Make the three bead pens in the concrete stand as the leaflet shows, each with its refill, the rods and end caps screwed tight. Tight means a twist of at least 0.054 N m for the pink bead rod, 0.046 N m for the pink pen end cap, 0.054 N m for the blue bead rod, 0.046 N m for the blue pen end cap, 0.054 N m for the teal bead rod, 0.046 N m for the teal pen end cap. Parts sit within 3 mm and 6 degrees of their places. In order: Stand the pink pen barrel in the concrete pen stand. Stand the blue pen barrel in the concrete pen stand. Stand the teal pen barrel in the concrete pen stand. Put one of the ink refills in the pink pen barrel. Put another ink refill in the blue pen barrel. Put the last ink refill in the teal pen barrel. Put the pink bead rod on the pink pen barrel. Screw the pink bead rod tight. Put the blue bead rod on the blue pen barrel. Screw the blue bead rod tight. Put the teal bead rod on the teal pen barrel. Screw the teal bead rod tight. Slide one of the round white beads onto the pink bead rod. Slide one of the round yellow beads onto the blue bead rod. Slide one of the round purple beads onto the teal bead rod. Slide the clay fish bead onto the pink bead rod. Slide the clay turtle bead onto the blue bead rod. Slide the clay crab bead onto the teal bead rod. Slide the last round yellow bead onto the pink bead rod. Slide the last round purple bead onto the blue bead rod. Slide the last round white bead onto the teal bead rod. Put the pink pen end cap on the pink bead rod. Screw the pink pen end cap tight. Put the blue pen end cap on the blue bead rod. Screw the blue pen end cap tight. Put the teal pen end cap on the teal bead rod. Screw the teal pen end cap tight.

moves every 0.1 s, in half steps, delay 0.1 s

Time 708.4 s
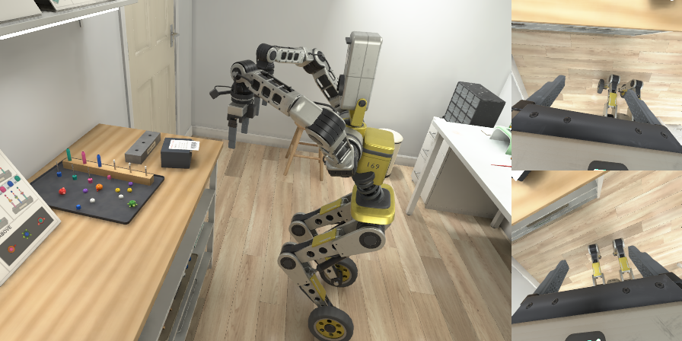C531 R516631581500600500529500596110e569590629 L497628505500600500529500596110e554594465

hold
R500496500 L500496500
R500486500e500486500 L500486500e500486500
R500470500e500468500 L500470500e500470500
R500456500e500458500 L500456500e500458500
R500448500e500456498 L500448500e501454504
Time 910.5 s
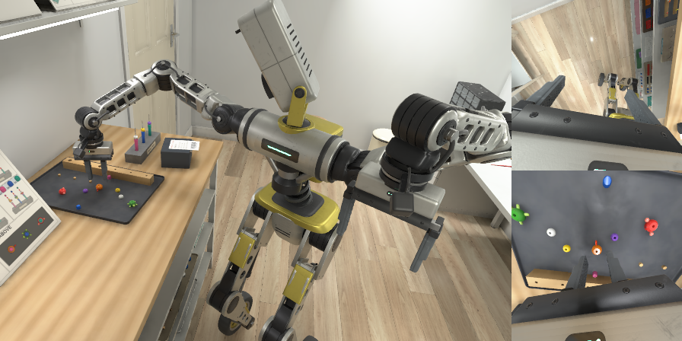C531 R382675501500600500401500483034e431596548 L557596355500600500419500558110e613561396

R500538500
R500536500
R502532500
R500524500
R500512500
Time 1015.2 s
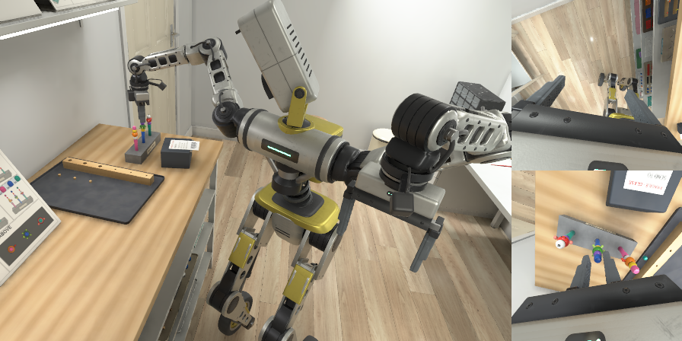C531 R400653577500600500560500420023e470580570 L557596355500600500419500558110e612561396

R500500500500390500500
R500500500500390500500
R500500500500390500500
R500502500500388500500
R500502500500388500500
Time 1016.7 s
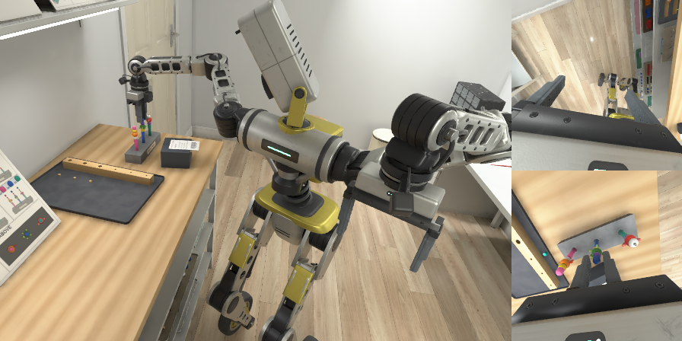C531 R400653577500600500525500597012e472591575 L557596355500600500419500558110e612561396

hold
hold
R500500500500504500500
R500504500500516500500
R500508500500536500500
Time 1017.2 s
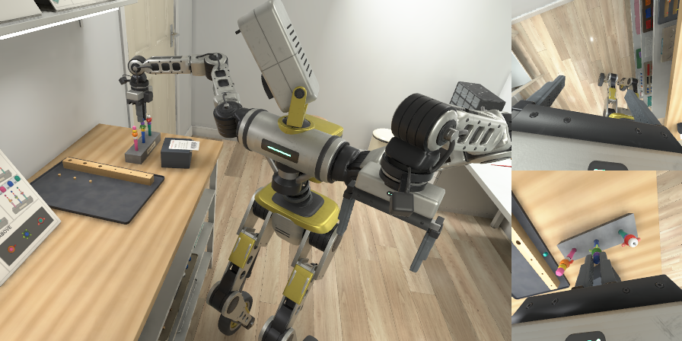C531 R400653577500600500530500595012e471591575 L557596355500600500419500558110e612561396

R500508500500568500500e502498500
R500508500500596500500
R500508500500608500500
R500508500500612500500
R500508500500612500500
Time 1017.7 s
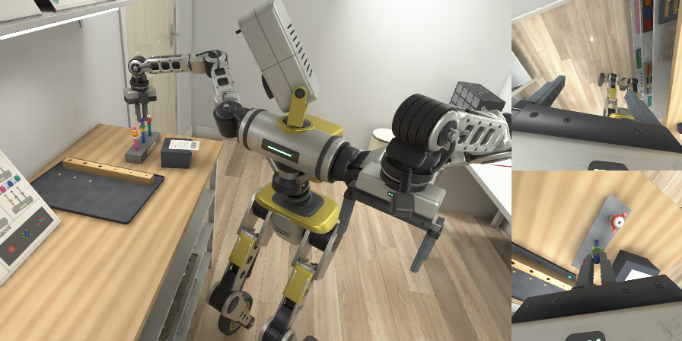C531 R400653577500600500594500533012e471588574 L557596355500600500419500558110e612561396

R500508500500612500500
R500508500500612500500e496484493
R500508500498612500500
R500508500498612500500
R500508500500614500500
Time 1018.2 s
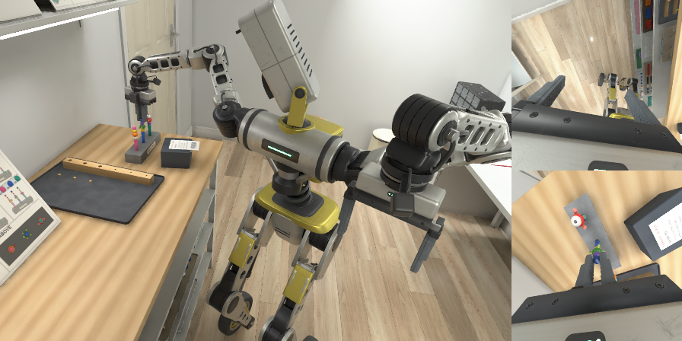C531 R400653577499600500584500446012e470582571 L557596355500600500419500558110e612561396

R500508500500614500500
R500508500500612500500
R500506500500612500500
R500506500500612500500e488480484
R500506500500612500500
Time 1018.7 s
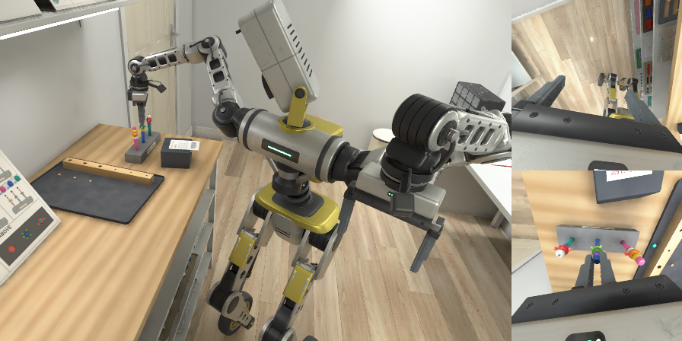C531 R400653577500600500487500401012e467575567 L557596355500600500419500558110e613561396

R500506500500612500500
R500506500500612500500
R500506500500612500500
R500506500498614500500
R500506500500614500500
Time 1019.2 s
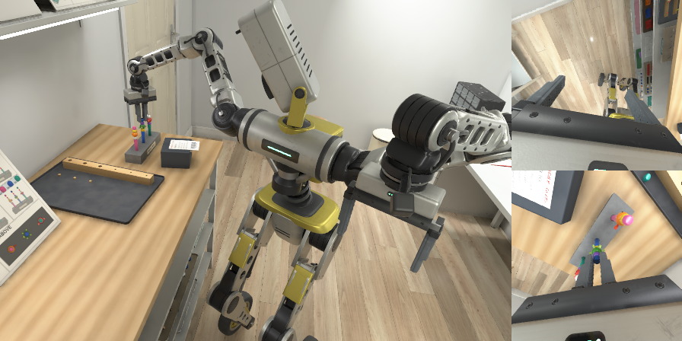C531 R400653577500600500409500460012e463568560 L557596355500600500419500558110e612561396

R500506500500612500500
R500506500500612500500e477482472
R500506500500612500500
R500506500498612500500
R500506498498612500500
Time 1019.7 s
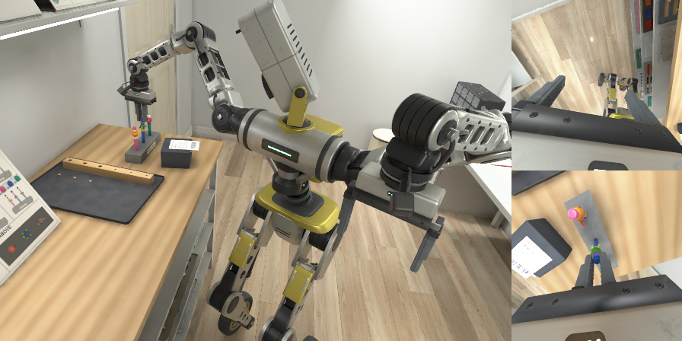C531 R400653577500600500412500548012e457563552 L557596355500600500419500558110e613561396

R500506500500612500500
R500506500500612500500
R500506498500606500500e474496469
R500506500500568500500
R500506500498526500500
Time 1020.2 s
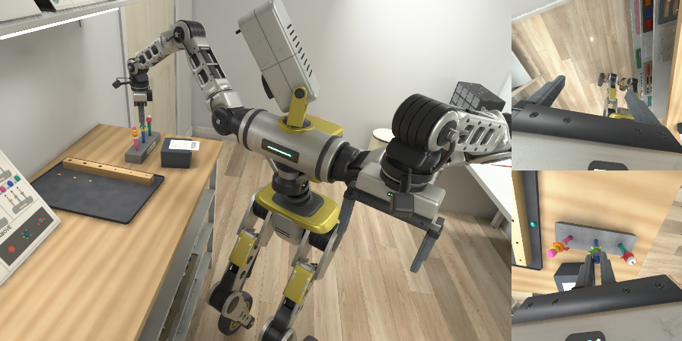C531 R400653577500600501482499598012e451560543 L557596355500600500419500558110e612562396

hold
hold
R500502500500484500510
R500498500500464500500
R500498500500432500500
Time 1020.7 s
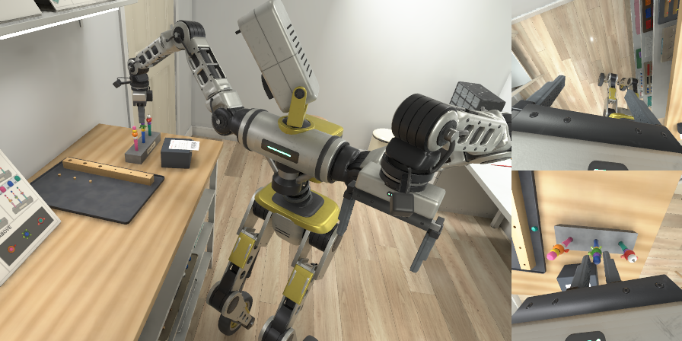C531 R400653577500600500472500596022e452560544 L557596355500600500419500558110e612562396

R500498500500404500500
R500500500500392500500
R500500500500390500500
R500500498500388500500
R500500500500388500500e525520537
